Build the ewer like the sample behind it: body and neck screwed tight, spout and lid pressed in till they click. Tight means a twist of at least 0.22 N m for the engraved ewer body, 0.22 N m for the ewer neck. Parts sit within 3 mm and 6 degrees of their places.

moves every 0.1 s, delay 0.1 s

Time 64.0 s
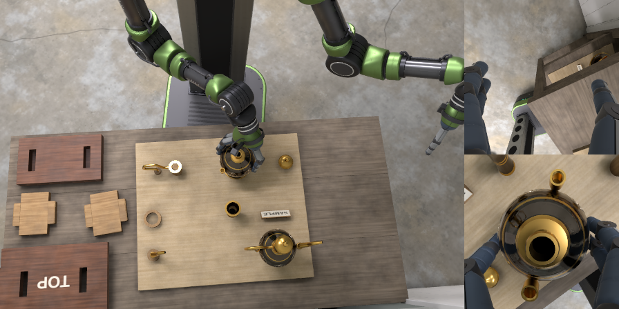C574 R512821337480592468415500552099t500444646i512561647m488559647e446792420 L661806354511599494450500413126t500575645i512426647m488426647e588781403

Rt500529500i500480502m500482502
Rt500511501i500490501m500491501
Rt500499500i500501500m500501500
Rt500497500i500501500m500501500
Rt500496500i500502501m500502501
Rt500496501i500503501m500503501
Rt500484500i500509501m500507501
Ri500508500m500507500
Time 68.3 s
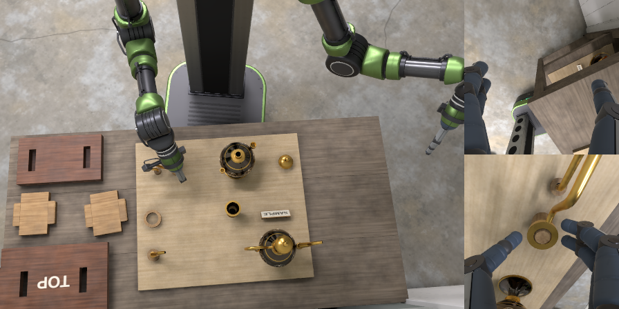C574 R463830333500600500450500586046t500468645i512531647m488531647e435793430 L661806354511599494450500413126t500575645i512426647m488426647e588781403

Rt500505500i500495500m500495500
Rt500505500i500495500m500495500
Rt500505500i500495500m500495500
Rt500505500i500495500m500500499
Rt500504499i500497499m500497499
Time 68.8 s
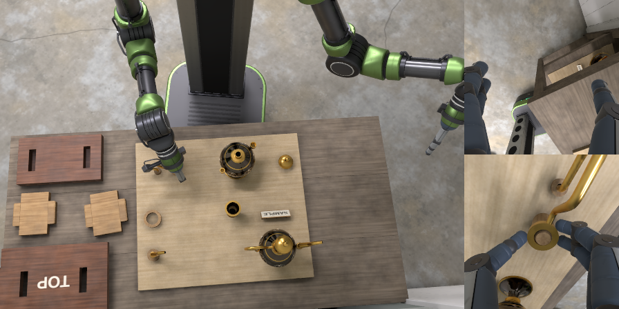C574 R463830332500600500450500586035t500474646i512525647m488526647e435793430 L661806354511599494450500413126t500575645i512426647m488426647e588781403

Rt500514495i500489497m500488497
Rt500523490i500482493m500480494
Rt500525489i500479492m500478493
Ri500478492m500477492
hold
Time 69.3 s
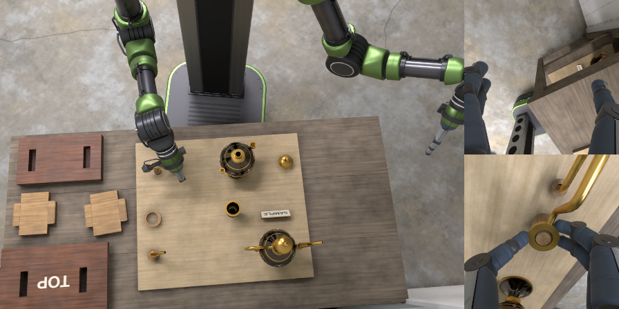C574 R463830332500600500450500586031t500477644i512524646m488526646e435793430 L661806354511599494450500413126t500575645i512426647m488426647e588781403

hold
R500490501
R501480502499499500500t500521492i500481494m500479494
R510472503494495497500t500517494i500484495m500482495
R522470505488491494500t500520493i500482494m500480494
R534469507484486493500i500481494
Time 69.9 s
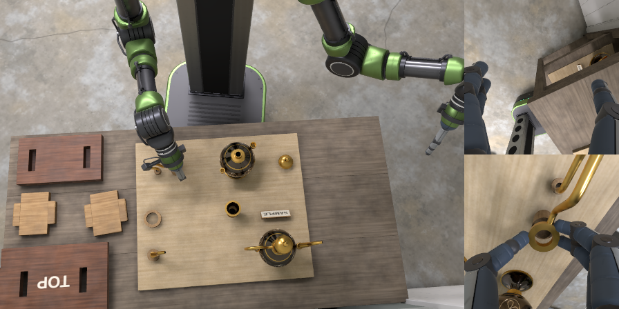C574 R465824332502600496447504585031t500477644i512524647m488526646e435793431 L661806354511599494450500413126t500575645i512426647m488426647e588781403

R542467507482484494500t500522491i500479493m500478493
R547466507485482496500t500524490i500478492m500477492
R550467506489482499500
R551468506495481502500
R553469505500481506500
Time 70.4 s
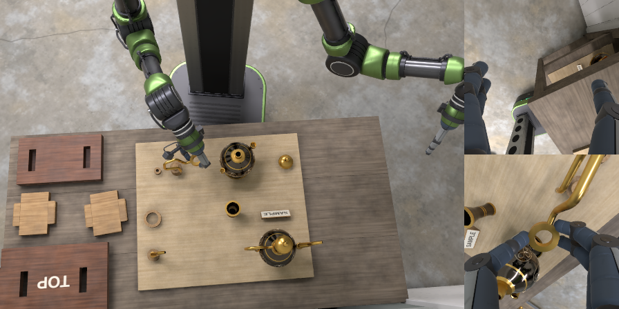C574 R485809334511596476429524566031t500477644i512524647m488526646e435793430 L661806354511599494450500413126t500575645i512426647m488426647e588781403

R553472505506481510500
R552476504511482514500
R544484504513484514500
R533492503513487513500
R520501503509492509500
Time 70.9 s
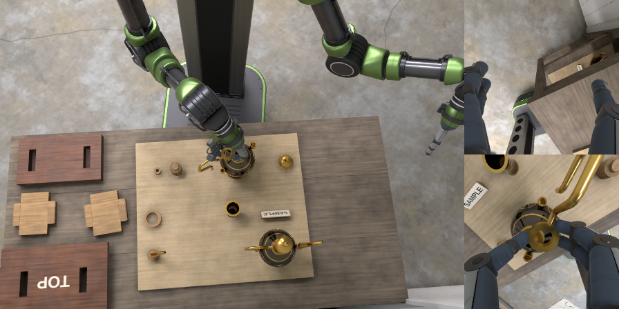C574 R507800335499599490411504545031t500477644i512524647m488526646e451790408 L661806354511599494450500413126t500575645i512426647m488426647e588781403

R510506502505496505500
R503506502502498502500
hold
hold
hold
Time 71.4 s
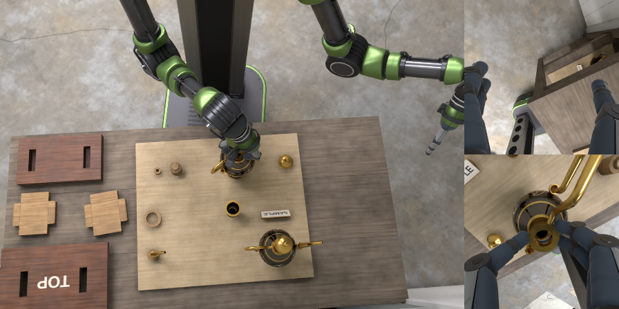C574 R511802336493600497408495540031t500477644i512524647m488526646e454788405 L661806354511599494450500413126t500575645i512426647m488426647e588782403

R500501500
R500502500
R499504500499500499500
R499506500
R499507501
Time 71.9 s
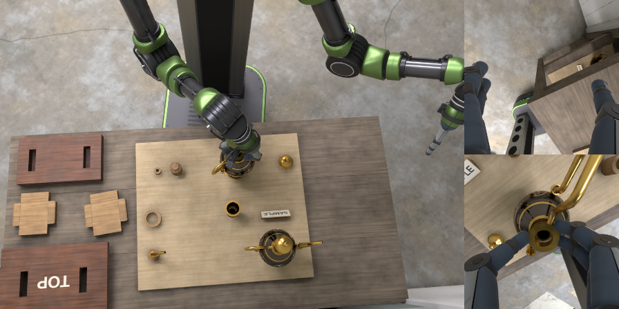C574 R511803335494600496408496540031t500477644i512524647m488526646e454788405 L661806354511599494450500413126t500575645i512426647m488426647e588781403

R499507501
R499507501
R499506501
R499505501
R499503501
